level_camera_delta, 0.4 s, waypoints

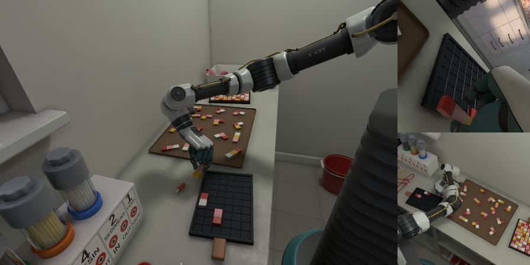R -27 469 529, -11 94 -31, 90 -3 -44, 8, tips 15 31 124, 16 63 125, 7 45 63, -10 42 56, -22 42 51. Base. Camera 526, -4 53 85, 100 7 0

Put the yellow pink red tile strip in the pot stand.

R500500500500500500492t501510498i502490497m500500500r500499501l500500500 B502499610
